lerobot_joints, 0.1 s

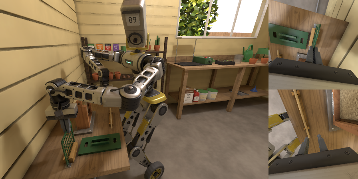R joints 102 21 -115 128 -95 68 34, 282 -53 112, 3 -1 -100, 95 -30 3, 30. L joints 72 33 -66 75 72 -98 110, 542 211 143, 2 -1 -100, 95 -30 2, 3. Torso joints 351. Base. Camera 492 750 514, -46 -81 -37, -87 49 -1
{"right_j1.pos": 102.0, "right_j2.pos": 20.9, "right_j3.pos": -115.1, "right_j4.pos": 128.5, "right_j5.pos": -95.5, "right_j6.pos": 67.7, "right_j7.pos": 34.0, "right_grip.pos": 27, "left_j1.pos": 72.2, "left_j2.pos": 33.3, "left_j3.pos": -66.3, "left_j4.pos": 74.9, "left_j5.pos": 71.7, "left_j6.pos": -97.8, "left_j7.pos": 109.7, "left_grip.pos": 3, "t1.pos": 351.0, "forward.pos": 0.0, "left.pos": 0.0, "turn_left.pos": 0.0}

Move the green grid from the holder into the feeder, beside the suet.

{"right_j1.pos": 98.5, "right_j2.pos": 20.8, "right_j3.pos": -118.9, "right_j4.pos": 132.8, "right_j5.pos": -102.6, "right_j6.pos": 65.8, "right_j7.pos": 40.3, "right_grip.pos": 27, "left_j1.pos": 72.3, "left_j2.pos": 33.2, "left_j3.pos": -66.3, "left_j4.pos": 74.9, "left_j5.pos": 71.8, "left_j6.pos": -98.0, "left_j7.pos": 109.6, "left_grip.pos": 0, "t1.pos": 349.9, "forward.pos": -0.3, "left.pos": 0.0, "turn_left.pos": 0.0}
